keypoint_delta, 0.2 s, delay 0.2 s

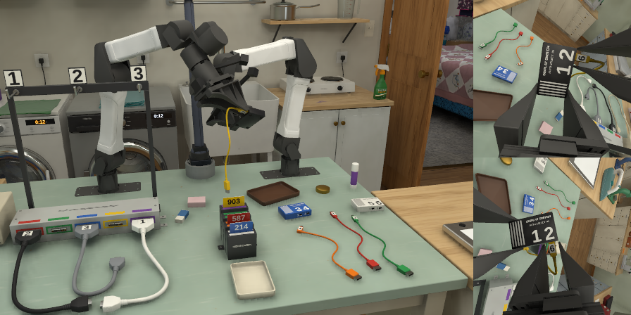R 14 281 1078, 53 78 -34, 54 -62 -58, 24. L 11 331 1129, 21 54 -82, -85 -32 -43, 50. Camera 586, 0 36 93, 100 0 0

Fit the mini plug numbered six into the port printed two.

R493487504486516512511486484 L500500500510503505493497496
